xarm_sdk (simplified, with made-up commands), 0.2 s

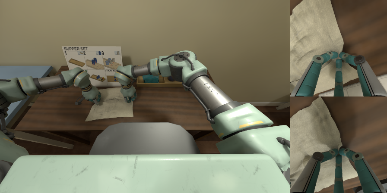R 469 101 16, 1 -3 -100, -83 -56 1, 4, tips 0 -9 147, 8 5 148, -10 6 147. L 452 333 15, 0 3 -100, -7 100 3, 7, tips 0 10 147, 10 -4 146, -13 -6 146. Base. Head 0 55. Camera 96 1 596, 57 0 -82, -1 -100 0
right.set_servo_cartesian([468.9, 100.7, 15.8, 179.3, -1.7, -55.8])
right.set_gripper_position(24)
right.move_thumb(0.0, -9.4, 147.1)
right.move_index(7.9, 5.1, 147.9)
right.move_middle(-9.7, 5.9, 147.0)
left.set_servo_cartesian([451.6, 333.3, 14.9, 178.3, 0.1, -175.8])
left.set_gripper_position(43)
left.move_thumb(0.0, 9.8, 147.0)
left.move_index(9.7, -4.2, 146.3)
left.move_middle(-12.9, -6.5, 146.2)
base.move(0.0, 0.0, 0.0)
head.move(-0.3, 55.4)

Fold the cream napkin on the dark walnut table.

right.set_servo_cartesian([467.9, 103.2, 11.9, 179.2, -1.5, -55.6])
right.set_gripper_position(0)
right.move_thumb(0.0, -8.8, 146.6)
right.move_index(6.9, 3.8, 146.8)
right.move_middle(-4.6, 2.9, 147.0)
left.set_servo_cartesian([451.3, 332.4, 11.6, 178.4, 0.0, -175.9])
left.set_gripper_position(0)
left.move_thumb(0.0, 2.2, 144.0)
left.move_index(3.3, -1.8, 142.9)
left.move_middle(-5.9, -3.5, 143.2)
base.move(0.0, -0.1, 0.0)
